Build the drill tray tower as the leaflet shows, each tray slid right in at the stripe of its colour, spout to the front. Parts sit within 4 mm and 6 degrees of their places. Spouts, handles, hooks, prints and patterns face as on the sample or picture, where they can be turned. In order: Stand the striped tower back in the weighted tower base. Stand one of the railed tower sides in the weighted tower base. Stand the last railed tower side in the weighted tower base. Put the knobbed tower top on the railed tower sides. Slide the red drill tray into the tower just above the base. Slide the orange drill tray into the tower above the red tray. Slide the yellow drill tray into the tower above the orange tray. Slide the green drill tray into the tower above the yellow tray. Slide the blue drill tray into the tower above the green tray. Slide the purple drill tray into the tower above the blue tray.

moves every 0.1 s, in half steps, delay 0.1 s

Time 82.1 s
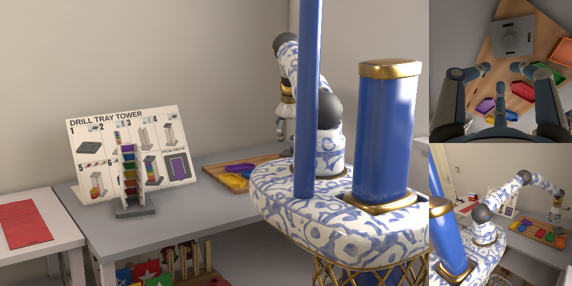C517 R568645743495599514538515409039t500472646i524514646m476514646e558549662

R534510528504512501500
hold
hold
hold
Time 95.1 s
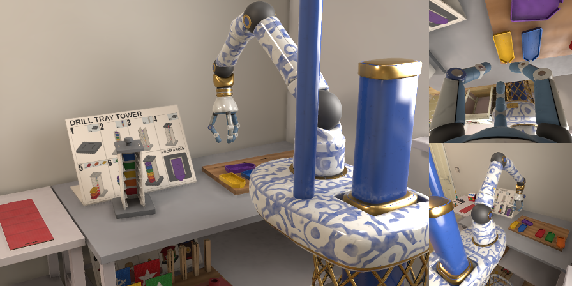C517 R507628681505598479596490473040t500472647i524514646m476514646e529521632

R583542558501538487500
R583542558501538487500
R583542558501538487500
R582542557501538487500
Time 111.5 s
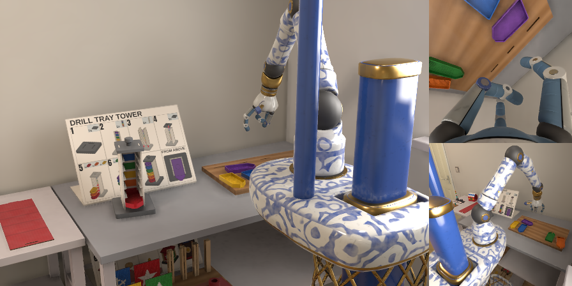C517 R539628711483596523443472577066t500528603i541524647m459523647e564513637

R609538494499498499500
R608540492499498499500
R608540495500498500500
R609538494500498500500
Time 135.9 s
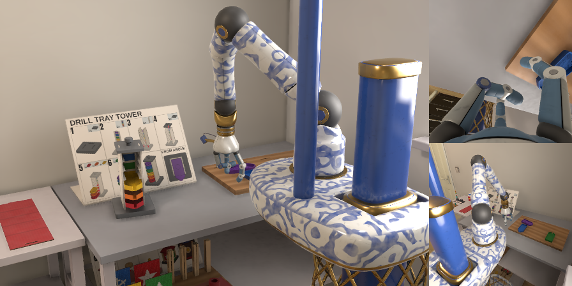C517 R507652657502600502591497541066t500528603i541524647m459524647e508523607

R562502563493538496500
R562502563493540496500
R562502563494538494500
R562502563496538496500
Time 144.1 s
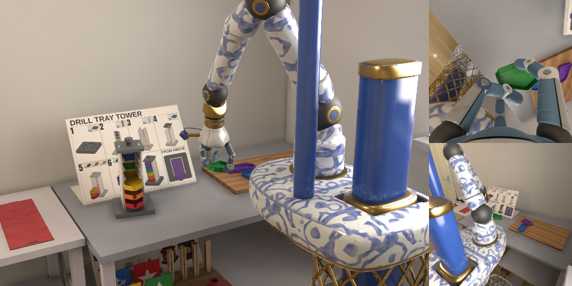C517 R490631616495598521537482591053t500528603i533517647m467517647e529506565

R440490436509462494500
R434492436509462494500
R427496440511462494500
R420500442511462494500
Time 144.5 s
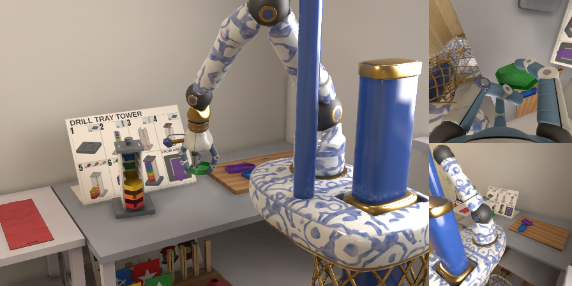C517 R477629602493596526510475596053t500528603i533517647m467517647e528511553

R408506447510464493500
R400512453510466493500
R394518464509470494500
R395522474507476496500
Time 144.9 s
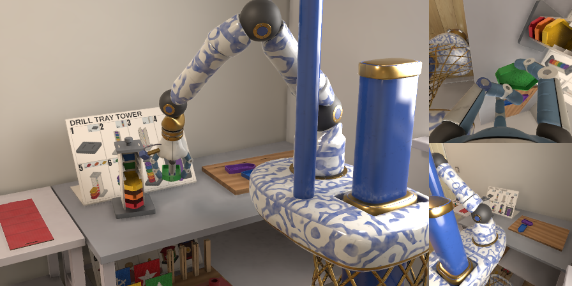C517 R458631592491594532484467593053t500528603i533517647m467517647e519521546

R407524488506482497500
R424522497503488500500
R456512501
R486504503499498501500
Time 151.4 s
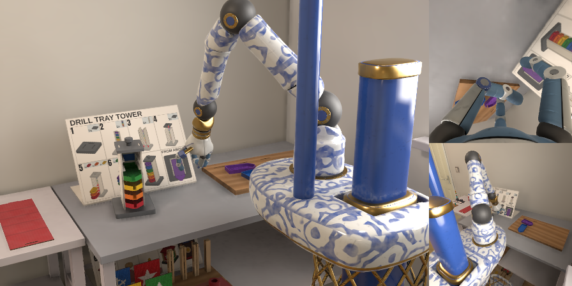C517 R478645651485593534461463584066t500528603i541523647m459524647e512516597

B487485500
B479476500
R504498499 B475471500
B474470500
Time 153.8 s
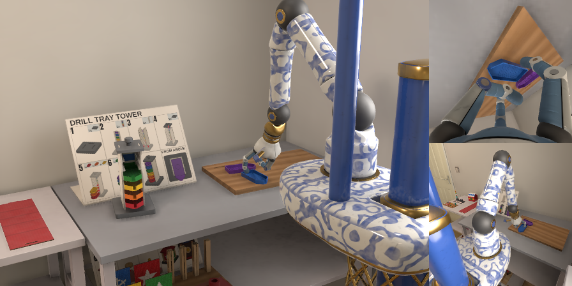C517 R536655668480592534453461579066t500528603i541523647m459524647e554518627

hold
R501500501500500500500
hold
hold
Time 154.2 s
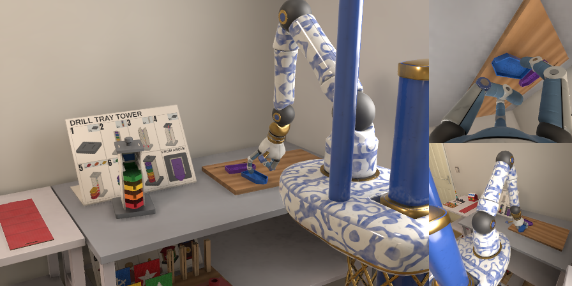C517 R538655670480592534452461579066t500528603i541523647m459524647e555518628

R500520497
R499540496
R499544499499500501500
R500534500
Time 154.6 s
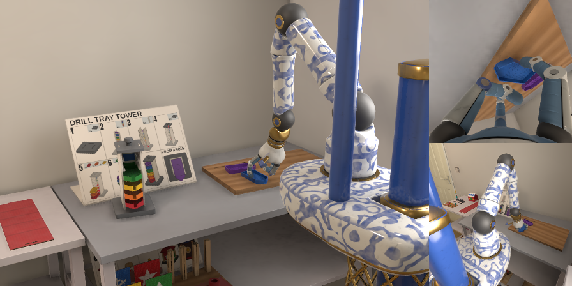C517 R538661669480592533452461579066t500528603i541523647m459524647e552523632

R501518499
hold
R500500500
hold
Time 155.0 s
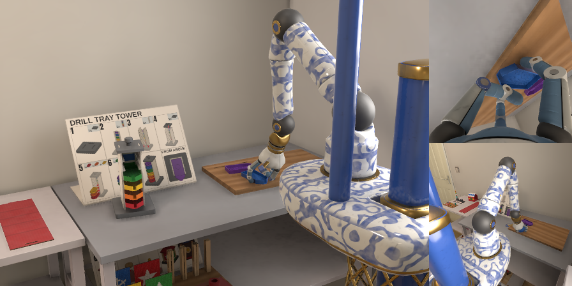C517 R538664669480592533452461579066t500528603i541523647m459524647e551526633

R500500500i492495500m509495500
Ri488494500m512493500
Ri490494500
Ri493496500m507496500
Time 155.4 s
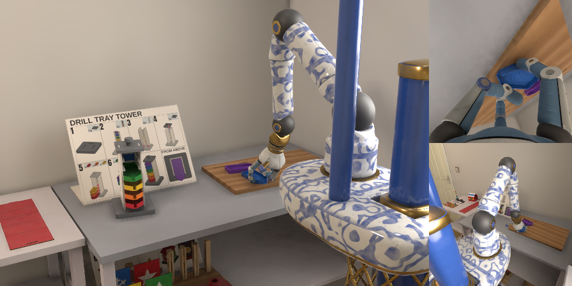C517 R538664669480592533452461579055t500528603i534519647m466519647e551526633

Ri489495499m510495499
Ri485494498m514494498
Ri482494496m518494496
Ri480494495m520495495
Ri478495494m522496494
Ri477497494m523498494
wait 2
R500476500
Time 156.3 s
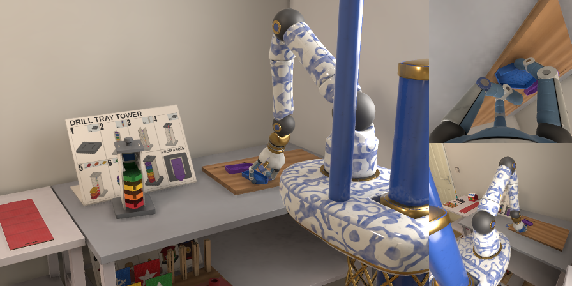C517 R538664669479592533452461579053t500528603i533517648m467517648e551525633

R499448504
R491432525
R476432544500502500500
R449438522500504500500
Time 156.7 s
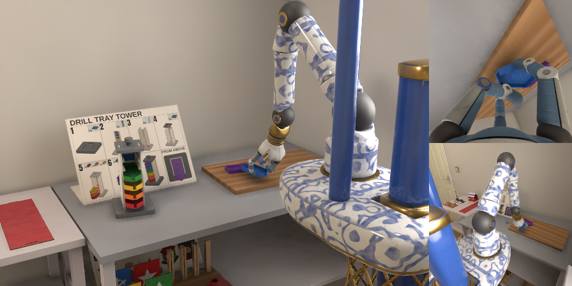C517 R537653672480592533453461579053t500528603i533517648m467517648e558516628

R424446483500504500500
R414454447503506500500
R416462432503506500500
R420468422501506501500
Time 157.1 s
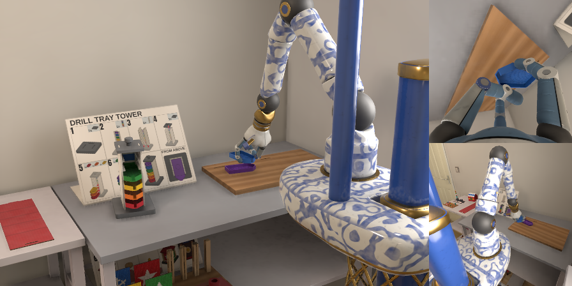C517 R521642668481592535456460580053t500528603i533517648m467517648e549511612

R423472419
R424474418500504500500
R423474416500506500500
R423474416
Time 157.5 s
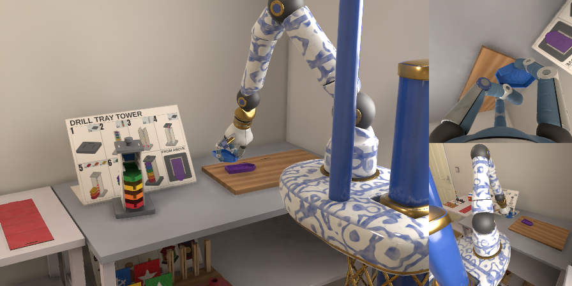C517 R505636651482592536459460582053t500528603i533517648m467517648e541510591

R424474415500504500500
R424474415501504501500
R423472416503504500500e491512417
R423472416503504500500e493514428
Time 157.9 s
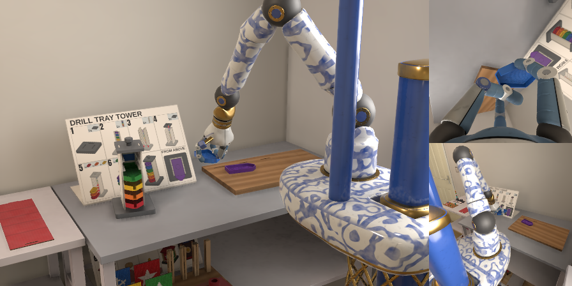C517 R490631633483591537462459583053t500528603i533517648m467517648e538511572

R426474416500504500500e493518433
R426476416500504500500e490522436
R427478415501504501500
R428480413501504501500
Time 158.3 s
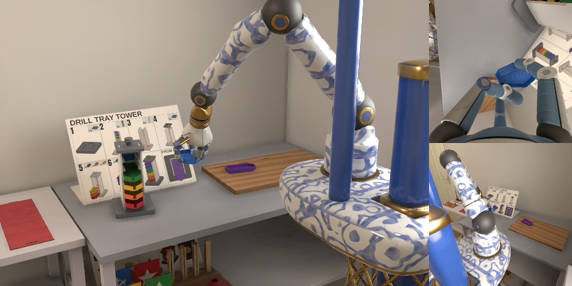C517 R474625616485591539465459584053t500528603i533517648m467517648e536516558

R430484412501504501500
R433494409500506500500
R434506408501506501500
R424518426501506501500
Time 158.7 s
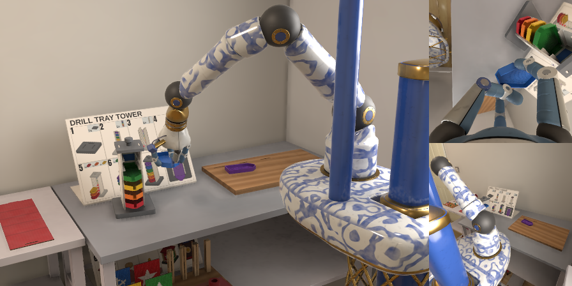C517 R459623597486591540468458585053t500528603i533517648m467517648e533524548

R415526451501508501500
R415526480
R428520498500504503500
R458510508
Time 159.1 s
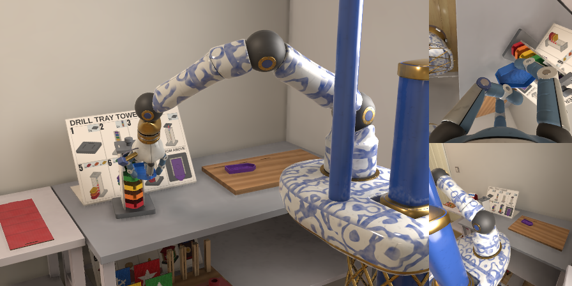C517 R443628588488590542472457586053t500528603i533517648m467517648e522538547

R484504507
hold
hold
hold
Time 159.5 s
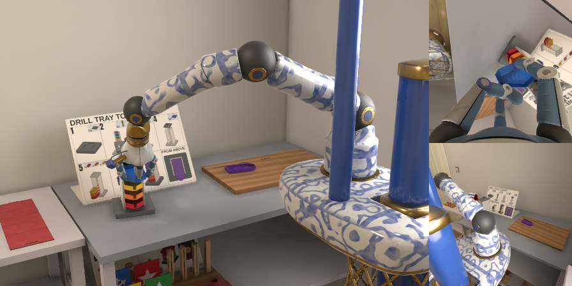C517 R439629589487590542473456586053t500528603i533517648m467517648e521540548

hold
R499498501
hold
hold
hold
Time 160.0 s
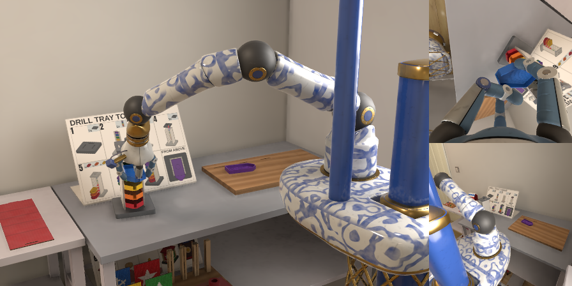C517 R439629589487590542473456586053t500528603i533517648m467517648e520540548

hold
R500500506
R501502510500502500500
R499502516
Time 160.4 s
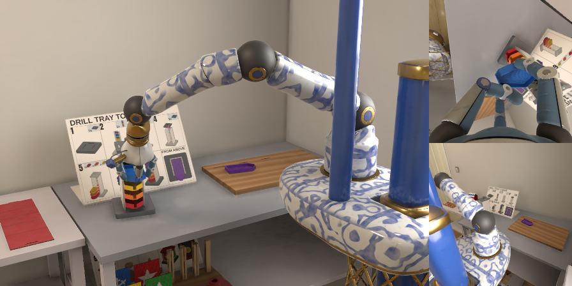C517 R439629590487590542474456586053t500528603i533517648m467517648e520540549

R497500517
R494500520
R493500524
R490502535
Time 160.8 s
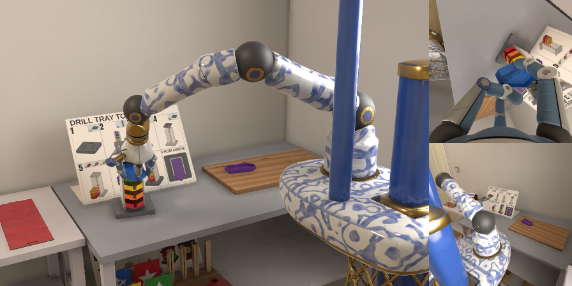C517 R438629593487590542474456586053t500528603i533517648m467517648e519540550

R487502547
R484502555
R484500555
R484500552
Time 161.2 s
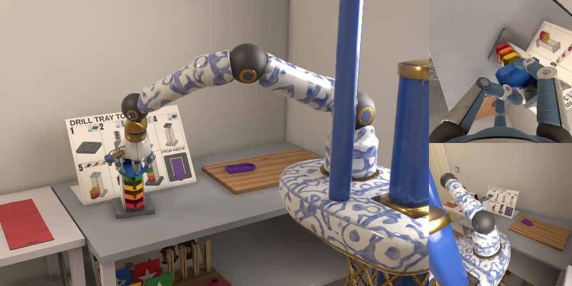C517 R435630604488590542474457586053t500528603i533517648m467517648e515543558

R486500545501500501500
R491502534
R494500523
R497498511
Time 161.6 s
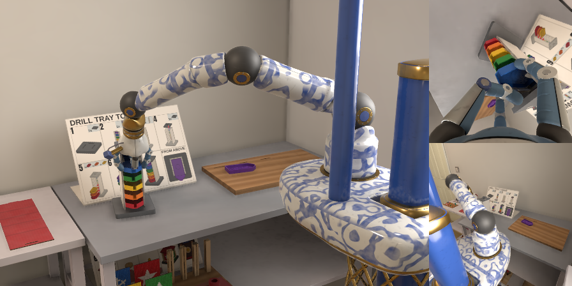C517 R433630611487590542474456586053t500528603i533517648m467517648e513544562

hold
hold
hold
Ri509505500m492504500
Ri515509500m487508500
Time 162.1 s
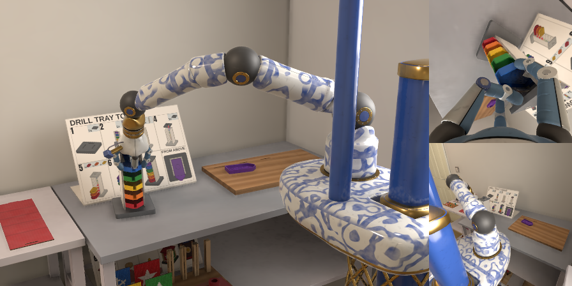C517 R432630612487590542474456586053t500528603i533517648m467517648e513545563

Ri516509500m484509500
Ri515509499m490506500
Ri501501499m500500499
Ri494498499m506498499
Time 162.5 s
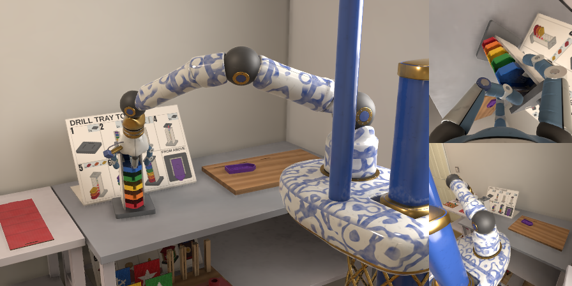C517 R432630612487590542474456586076t500528603i550527648m453526648e513545563

Ri492497499
Ri494498500
hold
hold
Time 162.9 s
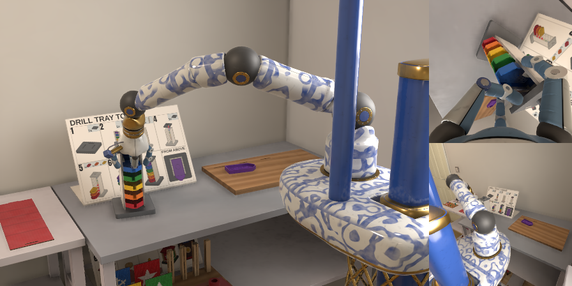C517 R432630612487590542474456586066t500528603i542524647m459524647e513545563

hold
R507498476
R516494453500498500500
R523484444497490497500
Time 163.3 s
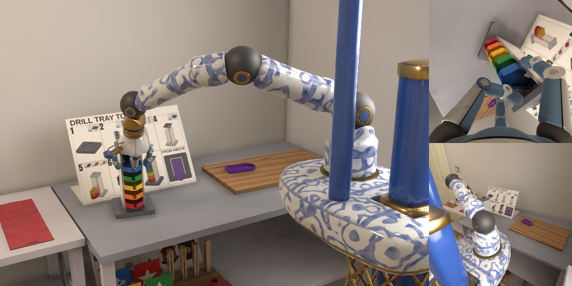C517 R434630608487590542474456586066t500528603i541523647m459524647e515543560

R527476453494478497500
R528470478492470497500
R533470502492464497500
R539478523493462496500
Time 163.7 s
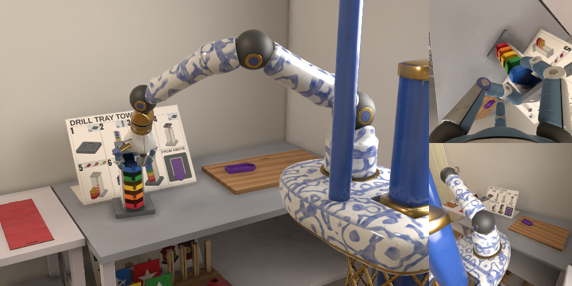C517 R439624602481592535456460581066t500528603i541523647m459524647e522531560

R546486536493460496500
R556494551493460499500
R563502564494462500500
R570512577496464501500
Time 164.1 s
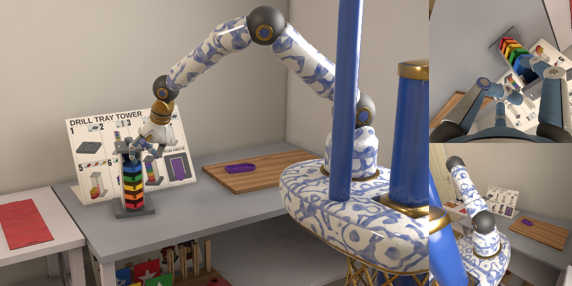C517 R450623612473593524435464567066t500528603i541523647m459524647e530518573

R573520582496464501500
R574524587497466503500
R573526588497470503500
R573528588499472501500
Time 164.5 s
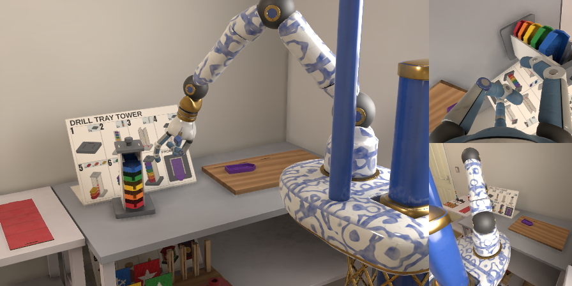C517 R463627627467593516422464552066t500528603i541523647m459524647e536513588

R572530589500472503500
R573532591499474504500
R573530591499474504500
R574530590500472506500
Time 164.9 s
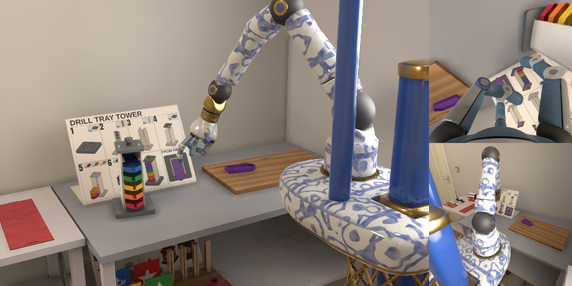C517 R480634647462592508414462534066t500528603i541523647m459524647e551514618

R574530590500472506500
R574530590500474506500
R572532589500474508500
R572532589500474508500e589554578
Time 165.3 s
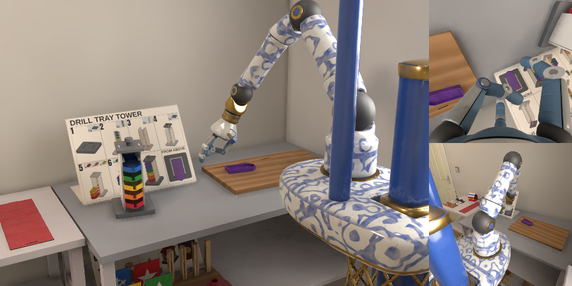C517 R495640665457590500411458516066t500528603i541523647m459524647e569522639

R574530590503474509500
R573530588503474509500
R573530588503474509500
R573532588501474510500
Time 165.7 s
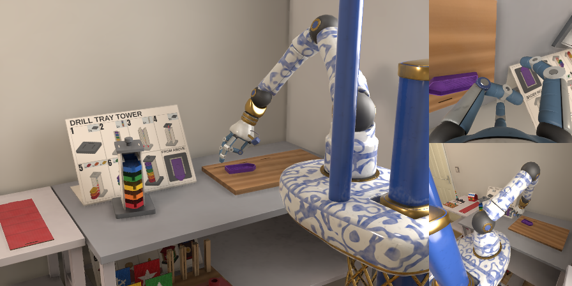C517 R510647683452588492412452498066t500528603i541523647m459524647e586535652

R572532587503476511500
R569530587504476510500
R567530585504476510500
R559526574504478510500
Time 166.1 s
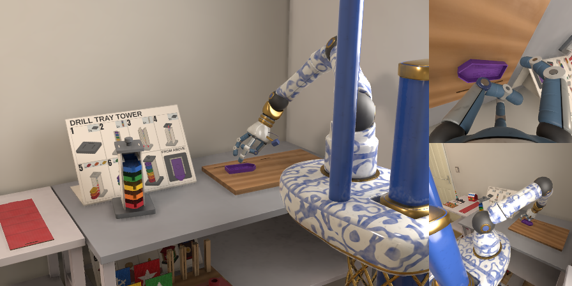C517 R524653701448584485418446482066t500528603i541523647m459524647e598552659

R549522561504484510500
R528512537503492506500
hold
R500500500
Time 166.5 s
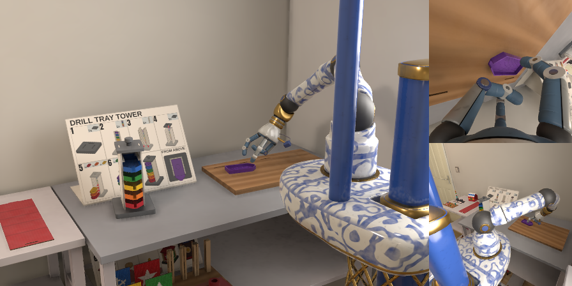C517 R531656710445582482422442475066t500528603i541523647m459524647e601562661

hold
hold
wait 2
R499500499
hold
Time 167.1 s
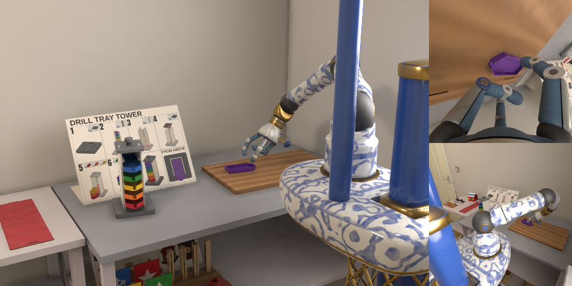C517 R531656709445582482422443475066t500528603i541523647m459524647e601561661

hold
hold
R501520499
R503540497
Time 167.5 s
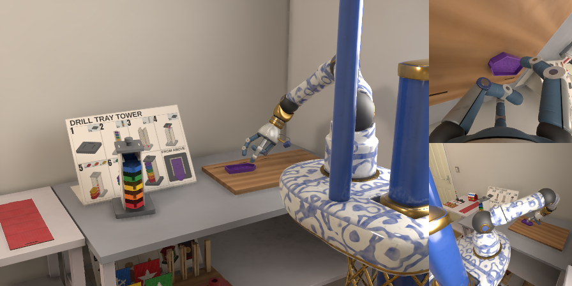C517 R531657709446582482422443475066t500528603i541523647m459524647e601562662

R503544497
R501534499
R500520500
hold
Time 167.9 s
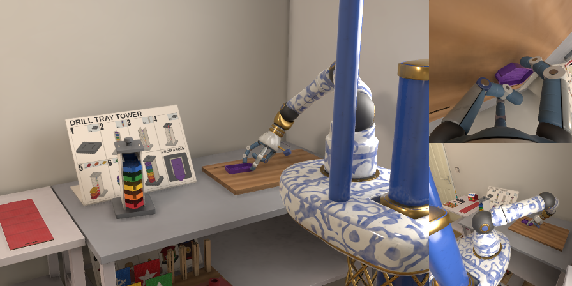C517 R531665709445582482422443475066t500528603i541523647m459524647e601567663

hold
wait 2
Ri492495500m508495500
Ri488494500m512493500
hold
